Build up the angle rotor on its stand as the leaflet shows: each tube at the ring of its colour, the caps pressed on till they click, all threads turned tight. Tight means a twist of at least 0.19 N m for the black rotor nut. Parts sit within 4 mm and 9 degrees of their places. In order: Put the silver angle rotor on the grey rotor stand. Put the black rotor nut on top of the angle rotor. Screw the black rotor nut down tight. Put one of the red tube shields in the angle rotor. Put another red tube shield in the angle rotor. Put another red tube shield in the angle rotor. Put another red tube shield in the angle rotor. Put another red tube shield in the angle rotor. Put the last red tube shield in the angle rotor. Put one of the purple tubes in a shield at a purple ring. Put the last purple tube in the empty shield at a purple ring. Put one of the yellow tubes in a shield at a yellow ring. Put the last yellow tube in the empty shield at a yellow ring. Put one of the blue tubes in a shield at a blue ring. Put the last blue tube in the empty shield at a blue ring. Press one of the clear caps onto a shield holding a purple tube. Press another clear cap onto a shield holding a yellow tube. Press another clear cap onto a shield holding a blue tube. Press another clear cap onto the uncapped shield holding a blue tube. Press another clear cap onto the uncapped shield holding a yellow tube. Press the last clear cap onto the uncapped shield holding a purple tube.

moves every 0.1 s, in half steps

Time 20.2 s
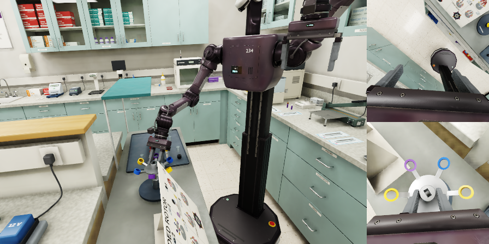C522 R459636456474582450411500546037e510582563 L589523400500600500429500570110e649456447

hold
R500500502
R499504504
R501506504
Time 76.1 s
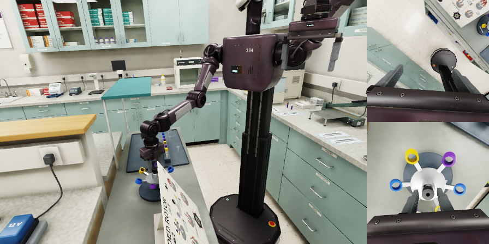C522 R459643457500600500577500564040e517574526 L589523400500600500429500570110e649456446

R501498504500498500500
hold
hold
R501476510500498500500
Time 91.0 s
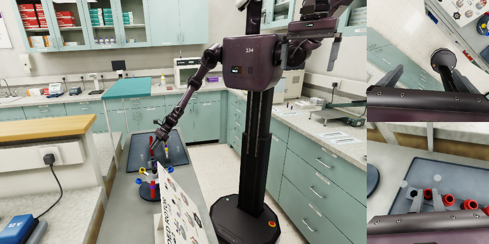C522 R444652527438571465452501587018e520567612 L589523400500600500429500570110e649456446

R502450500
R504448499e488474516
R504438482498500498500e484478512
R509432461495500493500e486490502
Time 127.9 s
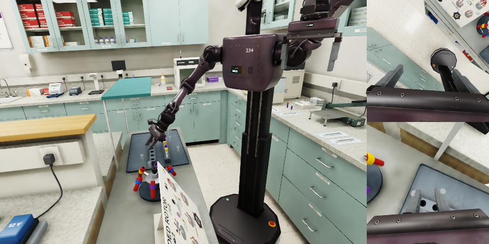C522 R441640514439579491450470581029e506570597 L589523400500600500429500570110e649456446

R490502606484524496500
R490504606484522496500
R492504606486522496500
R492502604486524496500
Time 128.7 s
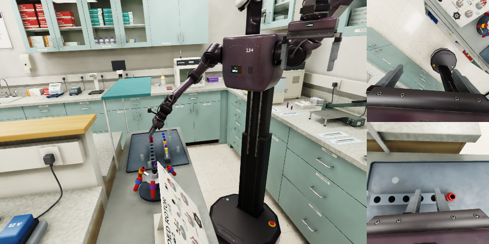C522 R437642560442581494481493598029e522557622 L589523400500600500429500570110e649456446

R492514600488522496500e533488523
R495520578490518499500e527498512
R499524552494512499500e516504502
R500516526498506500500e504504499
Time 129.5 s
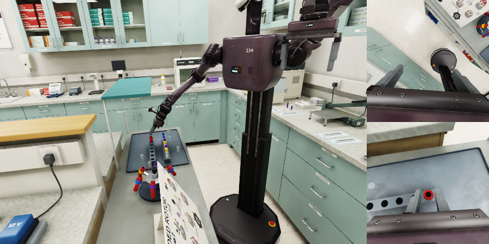C522 R435647575443582496493500600029e528556625 L588523400500600500429500570110e649456446

R502512500
R502524500
R502526498
R502522498
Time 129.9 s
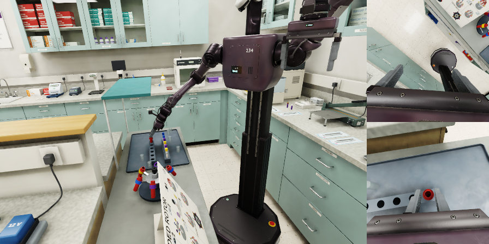C522 R435652575443582496493500600029e527558624 L589523400500600500429500570110e649456446

R504514501
R502506502
R502500500
hold
R504498501500500500480
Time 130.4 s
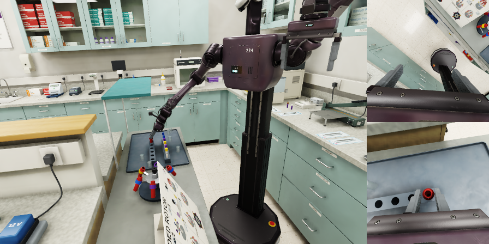C522 R435654575443582496493500600029e527559623 L589523400500600500429500570110e649456446

hold
hold
hold
hold
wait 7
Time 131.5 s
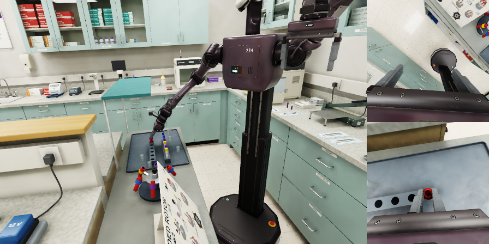C522 R435654575443582496493500600018e527559623 L589523400500600500429500570110e649456446

R502478500
R502456500
R504448501
R505450495e500480512
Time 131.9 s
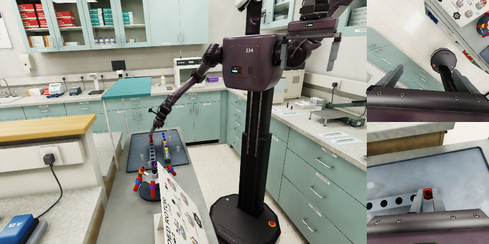C522 R435648575443582496493500600018e529556625 L588523400500600500429500570110e649456446

R508450473504496499500e489484505
R512452445506492499500e480496495
R517460420510490497500e470510484
R521470406513486496500e460522470
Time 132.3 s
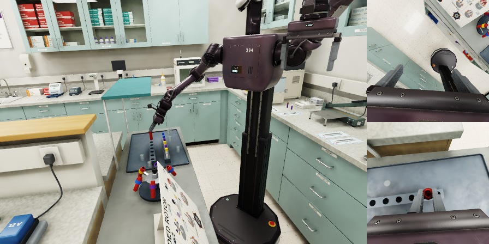C522 R438637564444583497487495599018e525555625 L589523400500600500429500570110e649456446

R522476400513486496500e457532460
R522480400513486496500
R521482402513484496500
R523484402511484495500
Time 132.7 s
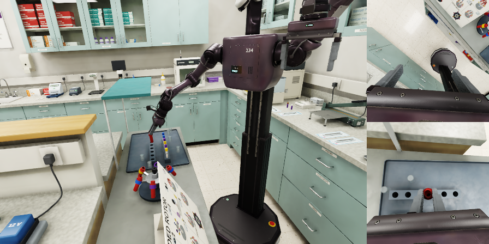C522 R442632542447585499476486596018e517563614 L588523400500600500429500570110e649456446

R524486400511486495500
R524486400513486496500
R522484398513486496500
R522484398513484496500
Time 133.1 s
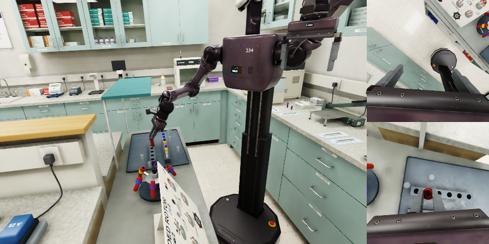C522 R447629519450587502465478591018e513576595 L589523400500600500429500570110e649456446

R524484400512484498500
R524484400512486498500
R521484402513486496500
R521484402513484496500
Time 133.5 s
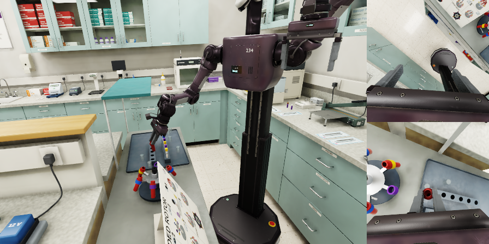C522 R451626497452588505454470584018e511582573 L589523400500600500429500570110e649456446

R523486402511484495500
R523488402511486495500
R523496402513484496500
R522508410512484498500
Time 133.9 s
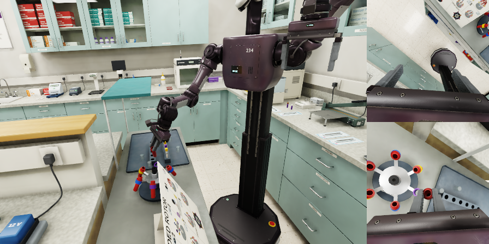C522 R456624474454589508443464574018e508579551 L589523400500600500429500570110e649456446

R518524442510488497500
R511536475506492497500
R506526497
R501508506
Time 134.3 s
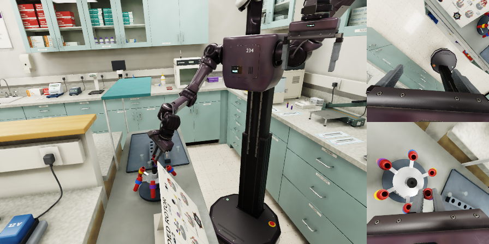C522 R459630465455589511438460568018e505576544 L589523400500600500429500570110e649456447

hold
hold
hold
hold
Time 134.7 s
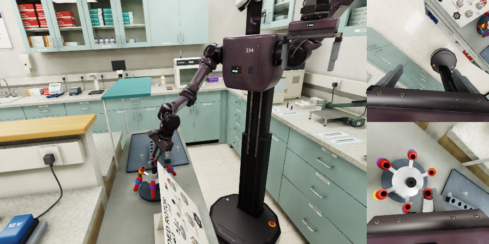C522 R459630466455589510438461568018e505576544 L589523400500600500429500570110e649456446

R501506506
R500512512498498502500
R500516516
R500520518
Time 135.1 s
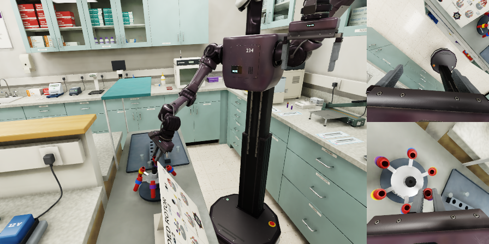C522 R458633467454588509438461568018e505576546 L589523400500600500429500570110e649456446

R500528518e489494505
R501534522e487494508
R501536524
R503538525
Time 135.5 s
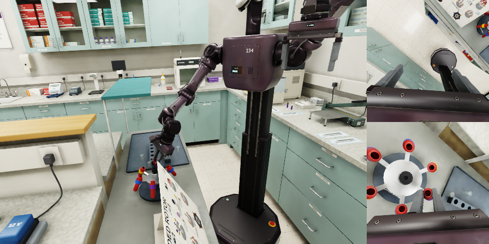C522 R458640471454588509438461568018e503575549 L589523400500600500429500570110e649456447

R501532522
R502524518498500500511
hold
R501502504
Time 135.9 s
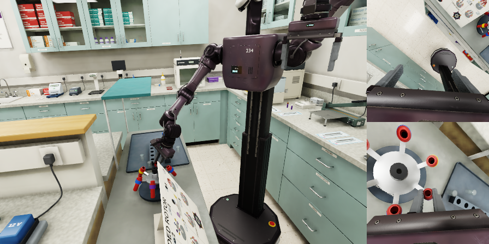C522 R459646475454589509438461568018e502575553 L589523400500600500429500570110e649456447

hold
hold
hold
hold
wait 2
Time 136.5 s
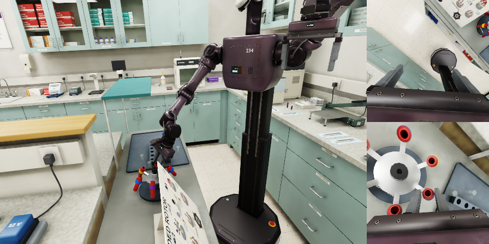C522 R459646475454589509438461568029e502575553 L589523400500600500429500570110e649456447

hold
hold
R499500504
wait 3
R502476500498502500500
R505458505494504499497
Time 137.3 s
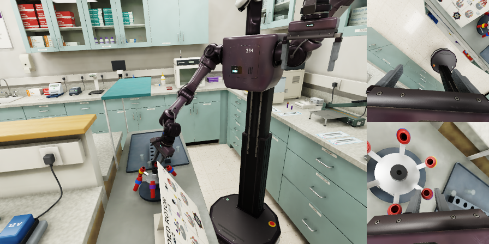C522 R458644475455589509438462569029e502576553 L589523400500600500429500570110e649456447

R511464538488508498500
R512476578484514498500
R513486599480516495500
R512494603480516495500
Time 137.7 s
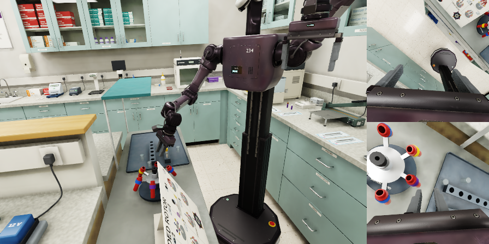C522 R461638488457590502444472578026e508581569 L589523400500600500429500570110e649456447

R510498602480516497500
R511500598482514498500e522480606
R511504596482514496500e518468603
R511506596482516496500
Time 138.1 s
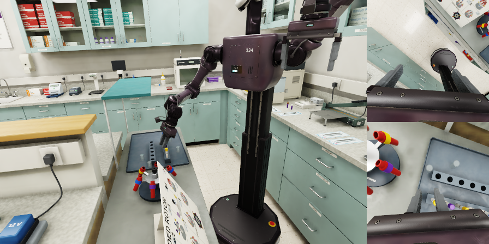C522 R464639513460591492454487588026e514577594 L589523400500600500429500570110e649456446

R513508597482516498500
R514512593482514498500
R510518572486510498500
R506520547490506499500
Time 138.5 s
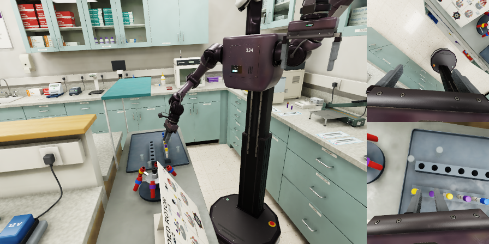C522 R466642530460591485462499593026e517564614 L589523401500600500429500570110e649456446

R503514523
hold
hold
hold
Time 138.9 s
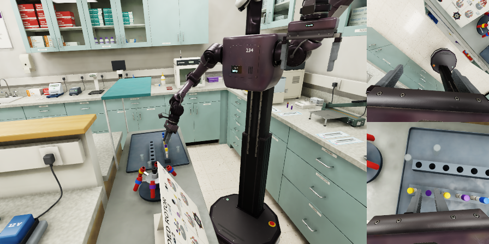C522 R466643531460590484463500593026e518561617 L588523400500600500429500570110e649456446

hold
hold
hold
R504500503
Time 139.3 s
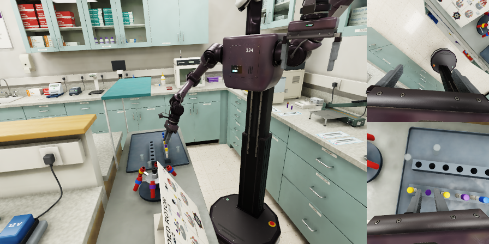C522 R466643532460590484463500593026e518561617 L589523400500600500429500570110e649456446

hold
hold
hold
hold
R500516502
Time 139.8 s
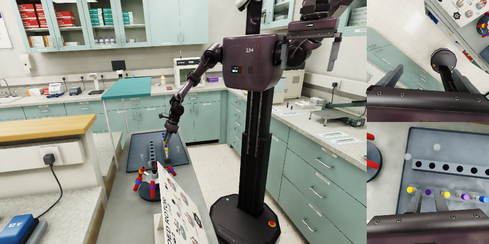C522 R466643532460590484463500593026e518561617 L589523400500600500429500570110e649456446

R500530502
R502532500
R502528500
R502518500
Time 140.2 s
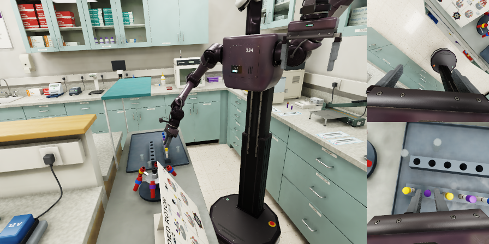C522 R466650532460591485463500593026e518563616 L589523400500600500429500570110e649456446

R502508500
hold
hold
R502498502498500500481
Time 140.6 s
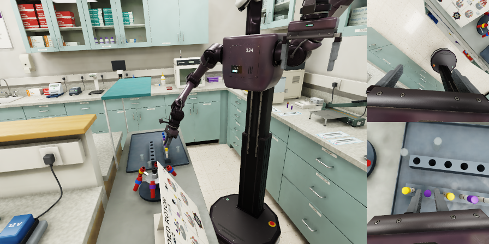C522 R466651532460590484463500593026e518563615 L589523400500600500429500570110e649456446

hold
R502500502500500500500
R502500500
hold
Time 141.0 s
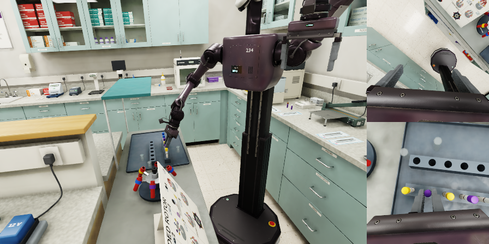C522 R466652532461590484463500593014e518563615 L589523400500600500429500570110e649456446

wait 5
R500498500
hold
hold
R502498500
hold
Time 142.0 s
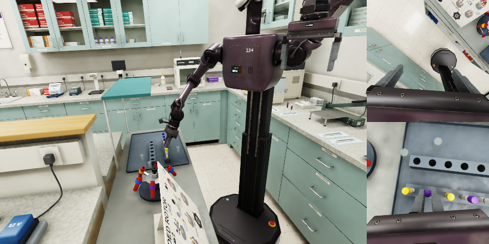C522 R466652531461591484463500593014e518563615 L589523400500600500429500570110e649456446

R502494500
R502478502
R502460502
R502454502
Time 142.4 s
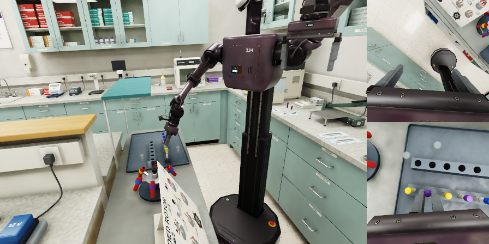C522 R466646532461590484463500593014e518562616 L589523400500600500429500570110e649456446

R502450500e497496504
R501436492498500500500e498502498
R499422480496500499500e502514488
R497420459492500499500e498530469
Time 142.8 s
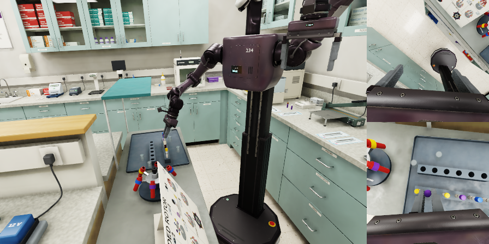C522 R465631528461590481463503593014e518562617 L589523400500600500429500570110e649456446

R495424437488500500500e489544450
R493436418484500500500e480548439
R490448408482500500500
R489462402480500499500
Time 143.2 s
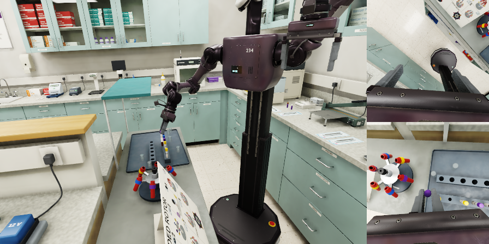C522 R463618509461587470463514592014e515571604 L589523400500600500429500570110e649456446

R492470398478498501500
R492474398478498501500
R492478398478500501500
R492482398478500501500
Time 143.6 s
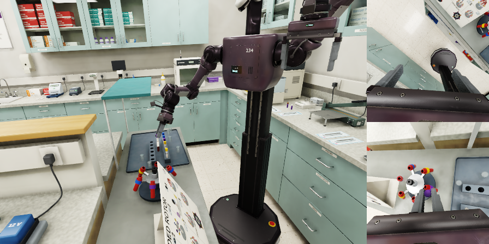C522 R461613486461581457462529588014e512577591 L589523400500600500429500570110e649456446

R492490398478498501500
R492500396478498501500
R492510398480500501500
R493526406484500502500
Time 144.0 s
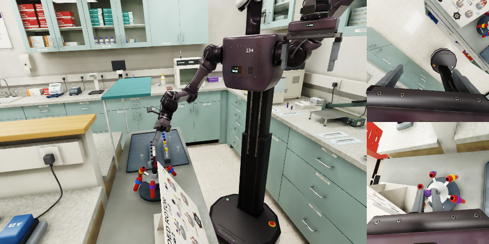C522 R459614463461574445462541583014e509580578 L589523400500600500429500570110e649456446

R496540415486500502500
R497548433490500501500e490500452
R498548457
R498530482498500502500
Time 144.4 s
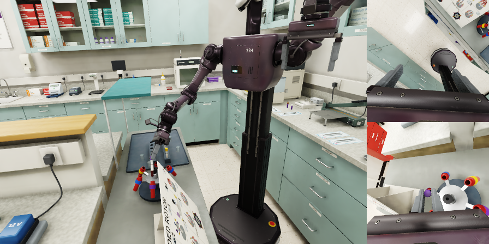C522 R458624449461571441461546580014e507580568 L589523400500600500429500570110e649456446

R502512498
R501502506
hold
hold
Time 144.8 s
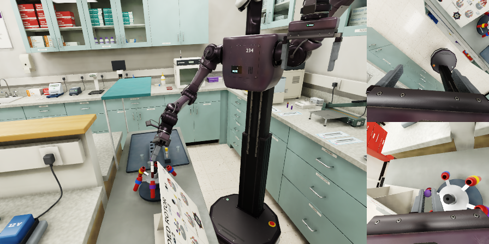C522 R458625449461570440461546580014e507580568 L589523400500600500429500570110e649456446

hold
R500500502
R497500504
hold
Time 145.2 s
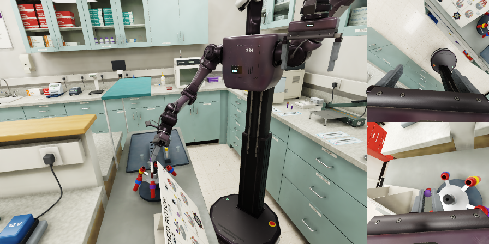C522 R458625449461570441461546580014e507580568 L589523400500600500429500570110e649456446

hold
hold
R502506498
R503514496500500502500
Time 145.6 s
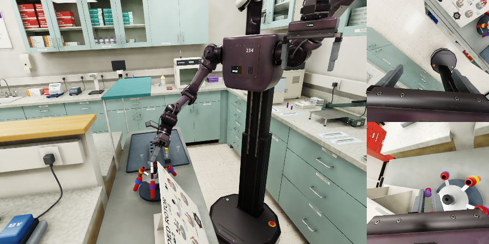C522 R458626449461570441461546580014e507580567 L589523400500600500429500570110e649456446

R501516492
R501518490
R502522488500502500500
R502528486
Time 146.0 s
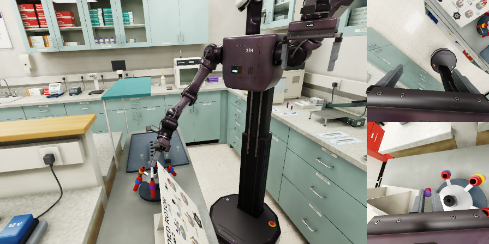C522 R458631446460570441461546580014e508581565 L589523400500600500429500570110e649456446

R502532482500500500500
R500534482
R503534480
R502534482
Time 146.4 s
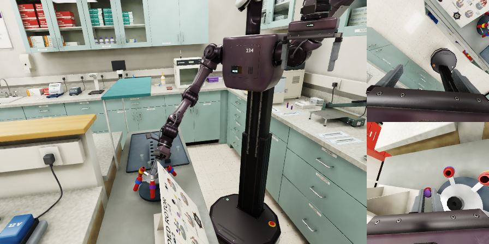C522 R458639441460570441461545580014e509581559 L589523400500600500429500570110e649456446

R502528486
R499518490500500500513
R501510496
hold
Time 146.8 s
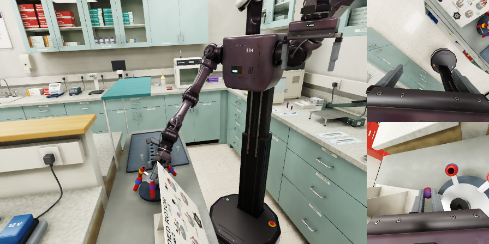C522 R458643439460570441461545580014e510581554 L589523400500600500429500570110e649456446

hold
hold
hold
hold
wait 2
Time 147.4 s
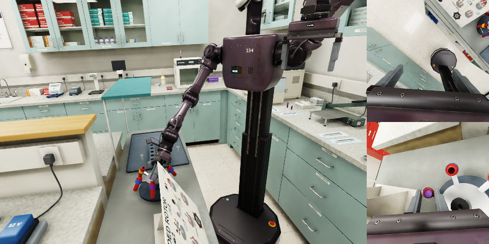C522 R458643439460570441461545580027e510581554 L589523400500600500429500570110e649456446

hold
R501498504
R501496504
hold
hold
